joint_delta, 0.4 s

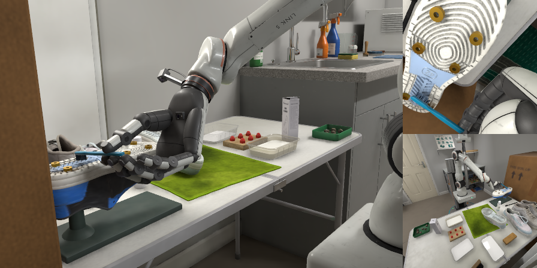R joints -23 -3 128 49 65 61, 423 406 884, 4 100 0, -13 0 -99, 0, tips 22 55 176, 30 75 178, 6 75 178, -17 74 172, -39 74 155. Torso joints 282. Base. Camera -112 767 1072, 66 -71 -24, -74 -67 -3

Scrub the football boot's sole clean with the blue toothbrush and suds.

R456501429392502639500t507543478i498472486m501492495r501493497l500501500 B500500500
